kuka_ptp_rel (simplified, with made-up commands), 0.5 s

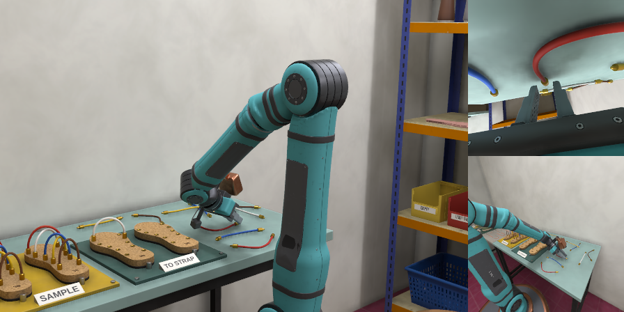R joints -2 -10 140 -64 60 120, 491 -162 25, 16 -77 -62, 98 20 0, 24. Camera -980 1003 627, 77 -61 -21, -62 -79 1

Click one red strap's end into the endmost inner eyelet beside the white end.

PTP_REL {A1 -0.01, A2 0.25, A3 0.09, A4 -0.18, A5 -0.14, A6 0.37}
